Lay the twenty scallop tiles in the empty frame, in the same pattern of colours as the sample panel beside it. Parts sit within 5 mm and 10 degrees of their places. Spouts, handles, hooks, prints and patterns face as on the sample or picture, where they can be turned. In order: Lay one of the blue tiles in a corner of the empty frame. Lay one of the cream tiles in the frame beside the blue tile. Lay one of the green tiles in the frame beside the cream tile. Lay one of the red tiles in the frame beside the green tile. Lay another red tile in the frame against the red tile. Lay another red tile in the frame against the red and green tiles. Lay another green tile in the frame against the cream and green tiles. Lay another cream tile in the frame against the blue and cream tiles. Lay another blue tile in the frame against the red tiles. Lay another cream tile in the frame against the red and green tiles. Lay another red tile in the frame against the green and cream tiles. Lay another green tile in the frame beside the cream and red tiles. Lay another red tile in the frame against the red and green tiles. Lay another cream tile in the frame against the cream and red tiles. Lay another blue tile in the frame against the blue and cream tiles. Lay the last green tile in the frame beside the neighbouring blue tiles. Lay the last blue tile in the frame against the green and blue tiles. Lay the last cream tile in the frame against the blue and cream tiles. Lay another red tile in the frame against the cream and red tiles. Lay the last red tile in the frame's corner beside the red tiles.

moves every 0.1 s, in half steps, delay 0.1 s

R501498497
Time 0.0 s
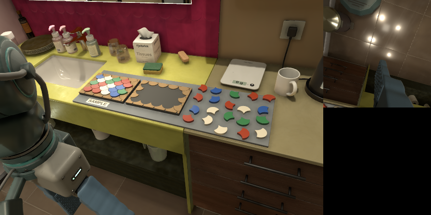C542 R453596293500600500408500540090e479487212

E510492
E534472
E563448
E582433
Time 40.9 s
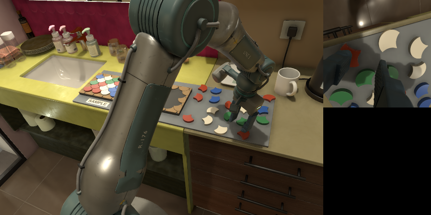C542 R547662397489598516440481578044e499537338

R512512482498486499500
hold
hold
hold
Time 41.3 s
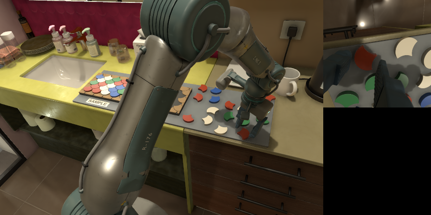C542 R550664394487598514434481572044e503539338

hold
R497498500
R494498501
hold
hold
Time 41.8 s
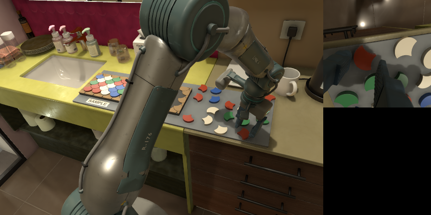C542 R550664394488598514434481573044e503539338

hold
R498508499500498500500
R501520498
R501524498
R498518499
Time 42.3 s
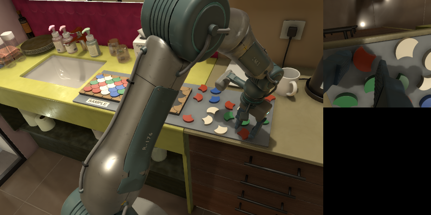C542 R550666394487598514433481572044e504540339

R496510499
hold
hold
R498498499500500500488
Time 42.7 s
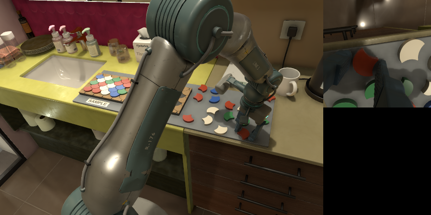C542 R550669394487598514433481572044e505541340

hold
hold
hold
hold
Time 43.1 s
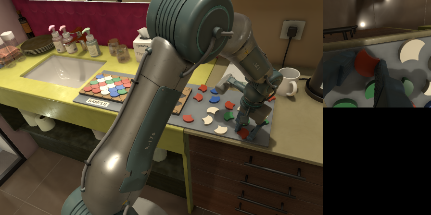C542 R550669394487598514433481572037e505541340

R497498500500500500493
R497498500500500500504
hold
hold
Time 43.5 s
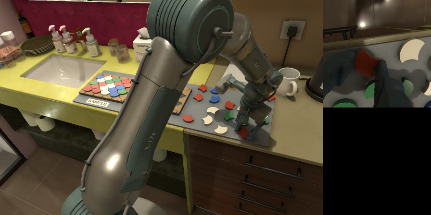C542 R550669394487598513433481572037e505541340

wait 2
R498480499
R497462500501502498500
R487452513501512498500
R472458529500524500500
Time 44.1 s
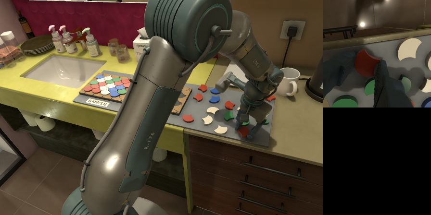C542 R550666394488598514434481572037e504540339

R455472554500540500500
R441486574500556500500
R429496591500568500500
R421498599502576501500
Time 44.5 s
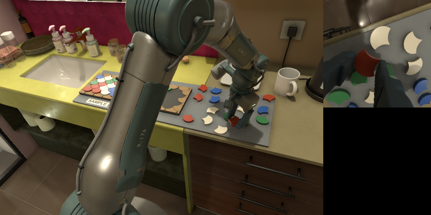C542 R542661404492598516455482588037e497537340

R417496601502580501500
R417496602502582500500
R417496603502582500500
R419498602502582500500
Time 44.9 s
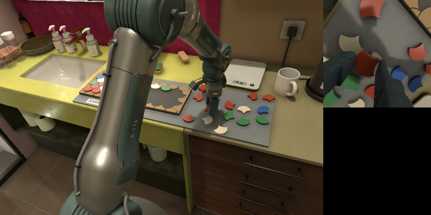C542 R526660425501598518508482598037e487538349

R419496603502582499500
R421496599502580499500
R429498588502572499500
R441500572501560501500
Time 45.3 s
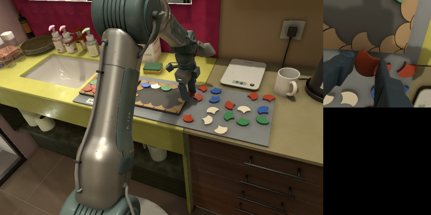C542 R510660446511598515560481578037e477543362

R458506551502544501500
R475514531502528501500
R489512514502514501500
hold
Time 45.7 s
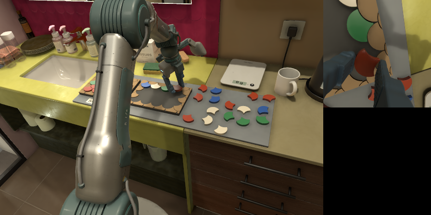C542 R500662458515598510582481554037e472551371

hold
hold
hold
hold
R502498496
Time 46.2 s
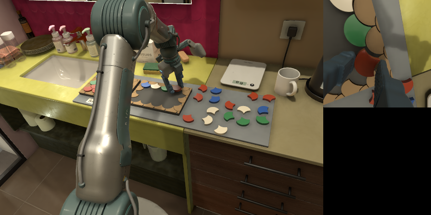C542 R500663459515598511583482552037e472551371

hold
hold
hold
R499504497
R501510498
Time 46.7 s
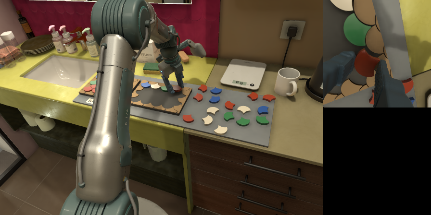C542 R500663459515598511583482552037e472551371

R502510501500502500500
R503504504501504498500
R501500503501504498500
R500500500
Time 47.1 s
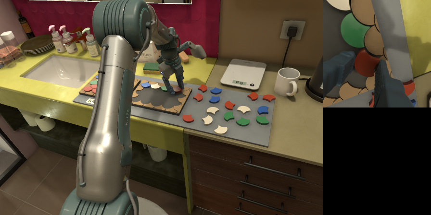C542 R500665459516598510584481551037e473553372

hold
R499500497500500500510
R499498497500500500503
hold
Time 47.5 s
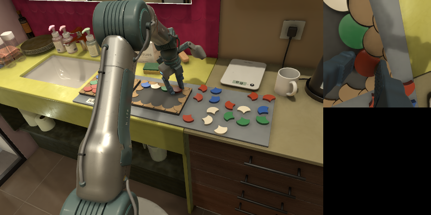C542 R500666459516598510584481551038e472553373

hold
hold
hold
hold
R501484498
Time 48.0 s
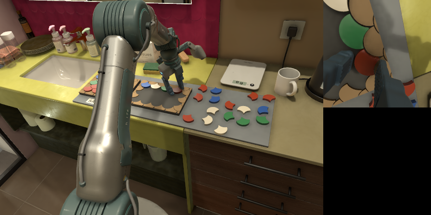C542 R500666459516598510584481551040e472553373

R504474497500500500503
R517470488
R538476479500498500500
R565486463500496500500
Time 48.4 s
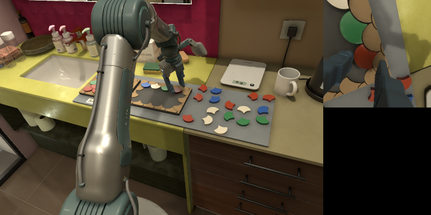C542 R502661458516598510584481551043e473551371

R589494453499494502500
R608498443499492502500
R620496437500492500500
R624498434501492498500
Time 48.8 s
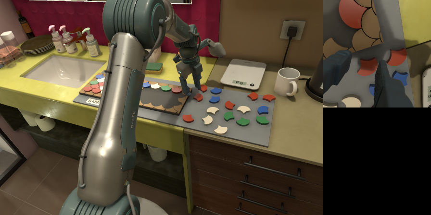C542 R521661449515598511582482555043e481549366

R620498436501492498500
R608502444500494500500
R590506452498494499500
R563514464
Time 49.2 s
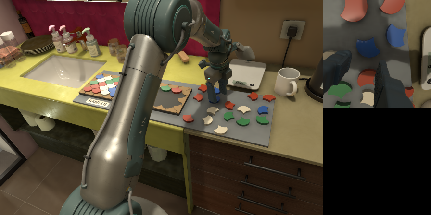C542 R545661437514598512579482559043e492548360

R539518477
R517510489
R505502496
R498496499501498498500
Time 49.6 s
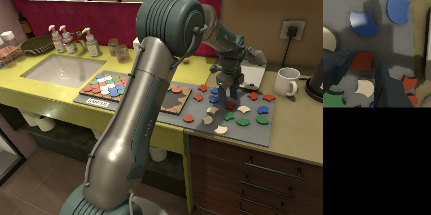C542 R552664433514598511578482560043e498550359

hold
R497496501500500500500
hold
R498498499
